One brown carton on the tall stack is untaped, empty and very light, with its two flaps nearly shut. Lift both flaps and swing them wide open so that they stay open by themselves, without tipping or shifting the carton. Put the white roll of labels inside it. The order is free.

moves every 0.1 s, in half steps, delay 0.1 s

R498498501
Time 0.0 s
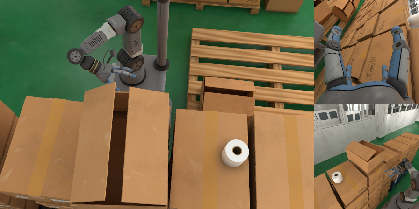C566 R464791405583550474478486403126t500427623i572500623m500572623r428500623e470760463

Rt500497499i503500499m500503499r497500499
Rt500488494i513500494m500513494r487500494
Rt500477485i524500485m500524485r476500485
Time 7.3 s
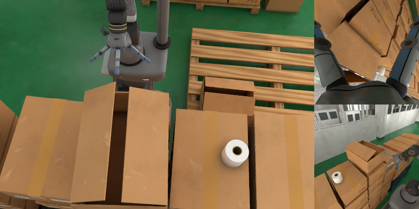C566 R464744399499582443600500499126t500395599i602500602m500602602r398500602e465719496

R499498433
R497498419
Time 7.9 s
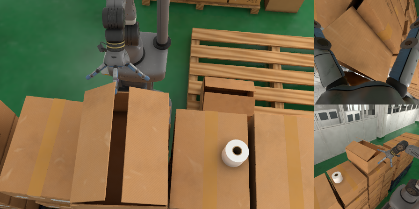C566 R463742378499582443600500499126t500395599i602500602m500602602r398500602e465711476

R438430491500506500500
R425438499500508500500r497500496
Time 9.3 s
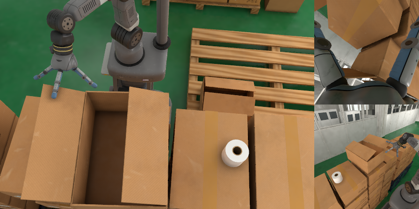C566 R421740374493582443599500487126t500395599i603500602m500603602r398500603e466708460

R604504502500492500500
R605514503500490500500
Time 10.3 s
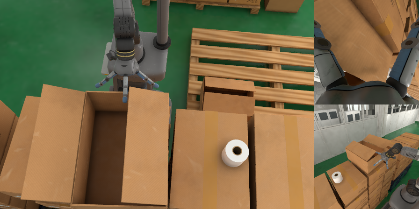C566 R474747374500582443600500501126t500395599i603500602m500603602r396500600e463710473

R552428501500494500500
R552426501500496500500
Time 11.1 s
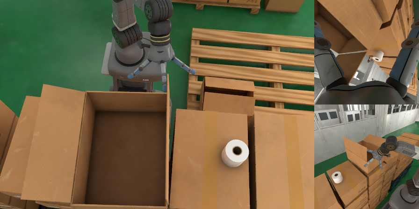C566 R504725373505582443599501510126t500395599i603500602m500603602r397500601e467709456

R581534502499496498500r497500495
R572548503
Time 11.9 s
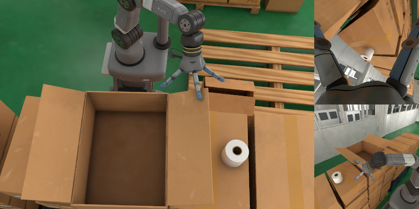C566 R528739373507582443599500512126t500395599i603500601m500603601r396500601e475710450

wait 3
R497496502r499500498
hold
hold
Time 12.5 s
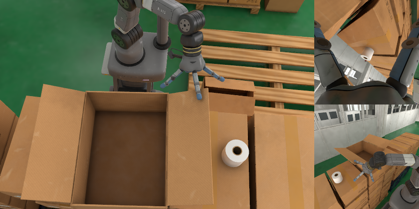C566 R528739373507582443599500513126t500395599i603500601m500603601r396500601e475710450

hold
hold
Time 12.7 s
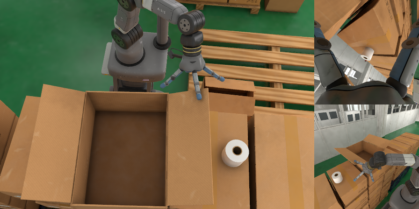C566 R528739373507582443599500513126t500395599i603500601m500603601r397500602e475710450

R486474516t500507507i489500510m500489510r509500508
R479450531499502498500t500511510i489500510m500489510r509500508
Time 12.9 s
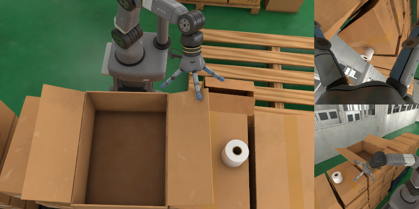C566 R528739373507582443599500513126t500396600i603500601m500603601r398500603e475710450

R486440542491506489500t500509507i491500507m500491507r507500505
R502446546483512480500i499500500m500499500r501500500
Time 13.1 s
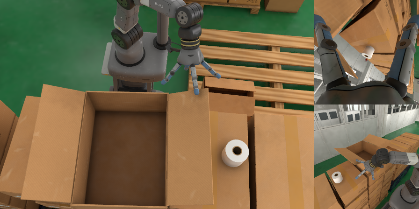C566 R526732377508581442599499511126t500408612i593500612m500593612r407500611e474709452

R529472548483512475500t500496494i502500497m500502497
R554504546482508474500t500498496i510500491m500510491r490500491
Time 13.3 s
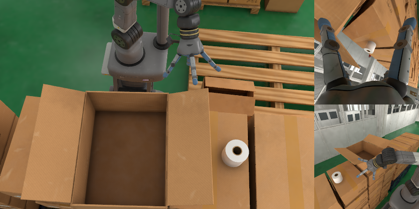C566 R527727381511576436599491507126t500409613i590500614m500590614r409500613e470709455

R572534538481506477500t500494495i509500492m500509492r491500492
R577550523484504477500t500510506i489500507m500489507r512500507
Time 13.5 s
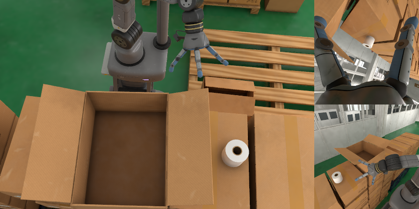C566 R535729386516569430598482505126t500408610i594500611m500594611r406500610e468709457

R576558498486502478500t500501500i498500500m500498500r503500501
R569560471487502475500t500500499i498500500m500498500r499500498
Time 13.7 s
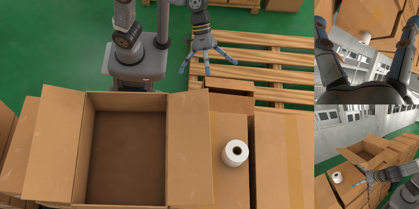C566 R544735387521563425597475505126t500410612i590500614m500590614r410500613e469709457

R556550442489504474500t500498498i506500494m500506494r497500497
R539536418490506473500
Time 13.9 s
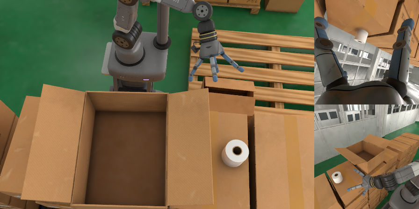C566 R551741383525558422594467506126t500408610i588500615m500588615r408500611e473709456

R525524403492506472500t500501501i505500495m500505495r502500501
R516518396493506474500m500504495
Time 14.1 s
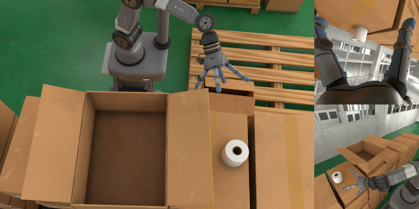C566 R555745373529552420591458505126t500409610i589500614m500589614r408500611e478710453

R513512396492506475500t500509506i501500499m500501499r515500509
R511510395492506475500t500500501i512500489m500512489r500500499
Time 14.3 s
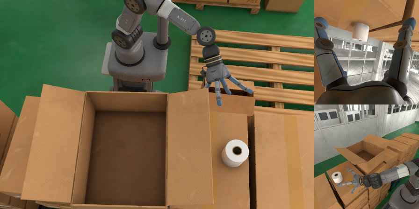C566 R557747362532548418587450504126t500410611i590500614m500590614r410500612e482711448

R506508395493504476500t500498499i504500496m500504496r497500498
R505506401493502476500i502500497m500502497
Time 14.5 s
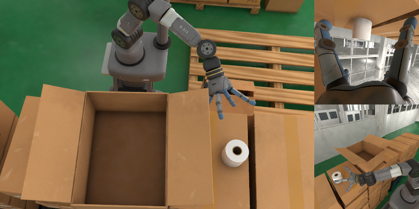C566 R559748351534542416582443504126t500412613i594500611m500594611r414500614e486714443

R500504420493502481500t500503501i499500500m500499500r504500502
R498500443494502487500t500514508i490500508m500490508r522500511
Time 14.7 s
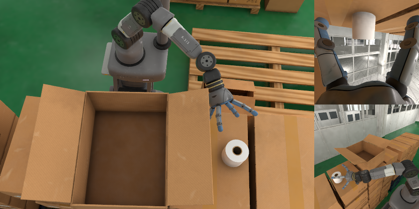C566 R560750341537537415577437506126t500410612i593500611m500593611r410500612e489717437

R496496470t500499499i498500501m500498501r498500499
Rt500494496
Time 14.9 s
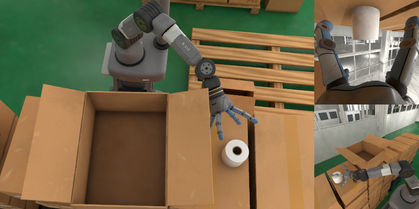C566 R560750336538535414575434506126t500418616i590500613m500590613r421500618e491719434

Ri502500497m500502497
hold
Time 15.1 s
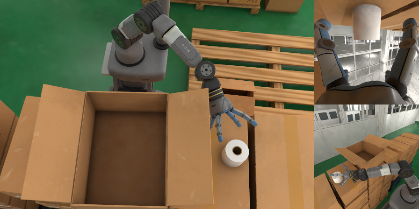C566 R560750335538534414575434506126t500411612i589500613m500589613r412500614e491719433

hold
hold
R508502479500506500500t500512509i489500508m500489508r510500507
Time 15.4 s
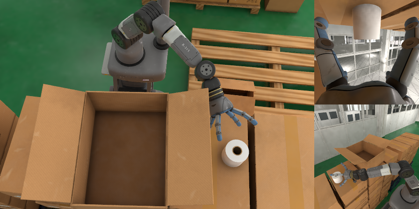C566 R560750335538534414575434506126t500409611i591500612m500591612r409500612e491719433

R518506456500512500500
R525510445499514498500t500512508i491500506m500491506
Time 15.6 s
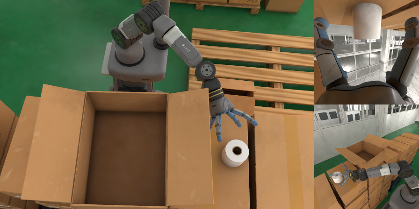C566 R560750333536534413575434505126t500412613i589500613m500589613r411500613e493721431

R525510442499514498500t500512506i485500507m500485507r515500507
R521508450500514500500t500510504i486500505m500486505r514500506
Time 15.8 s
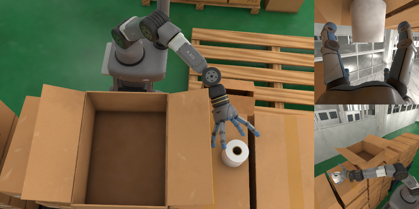C566 R563751327532534412575434501126t500421619i582500618m500582618r417500618e497726427

R515504460500512500500t500508502i488500503m500488503r512500504
R509500480t500505500i487500501m500487501r512500501
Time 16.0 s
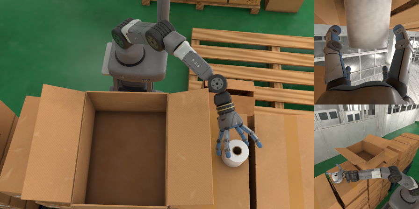C566 R566753321527535410575434497126t500428623i573500622m500573622r426500622e502733422

Rt500503500i487500500m500487500r513500500
Rt500503500i488500500m500488500r511500500
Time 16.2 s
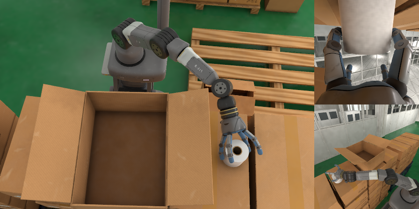C566 R567753318525535410575434495120t500432623i565500623m500565623r433500623e505738419

Rt500509500i501500500m500488500r512500500
Rt500507500m500488500r512500500
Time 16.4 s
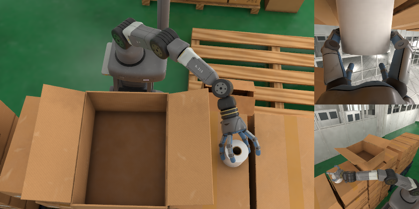C566 R567753318525535410575434495110t500434623i558500623m500557623r441500623e505738419

R497496502t500496500m500488500r512500500
Rm500488500r512500500
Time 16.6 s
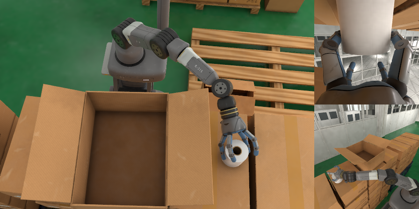C566 R567753318525535410575434495098t500438623i561500623m500550623r448500623e505738419

Rm500488500r512500500
Rm500488500r512500500
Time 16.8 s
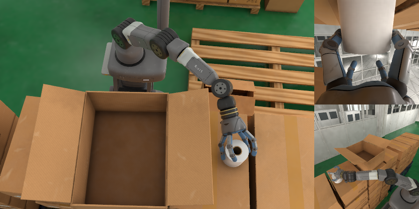C566 R567753318525535410575434495097t500433623i562500623m500543623r455500623e505738419

Rm500488500r512500500
Rt500503500i499500500m500495500r506500500
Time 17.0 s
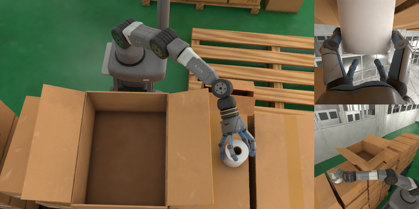C566 R567753318525535410575434495092t500431623i562500623m500536623r462500623e505738419

Rt500517501i486500501m500492497r509500497
Rt500525500i474500500m500483493r517500493
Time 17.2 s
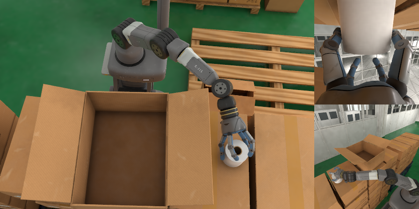C566 R567753318525535410575434495085t500432623i562500623m500531623r468500623e505738419

Rt500526499i467500498m500478491r522500491
Rt500520500i466500498m500484494r516500494
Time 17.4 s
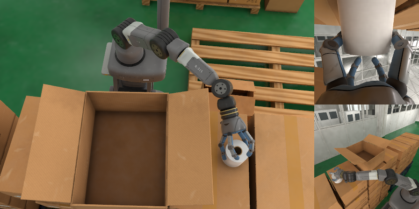C566 R567753318525535410575434495069t500442623i559500623m500524621r475500621e505738419

Rt500517500i469501498m500493497r507500497
Ri469501498m500499500r501500500
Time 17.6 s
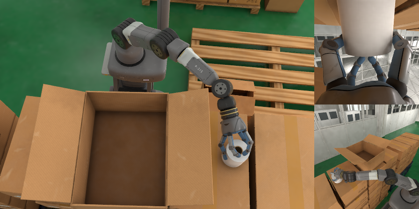C566 R567753318525535410575434495054t500444623i559500623m500512616r488500616e505738419

Ri469502498m500501501r499500501
Ri469502498
Ri469503498
Ri469503498
Ri469504498
Ri469504498
R497492507t501517500i469505498
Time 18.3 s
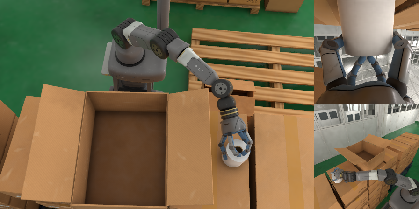C566 R567753318525535409575434495053t500444623i559500623m500511616r489500616e505738419

R497478514497500499500t501517500i469505498
R497462523t501517500i469506498
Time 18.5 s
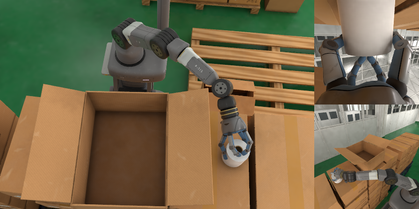C566 R567753318525534409575434495053t500444623i559500623m500511616r489500616e505738419

R501456528497500499500t501517500i469506498
R501458525497502499500t501517500i469507498
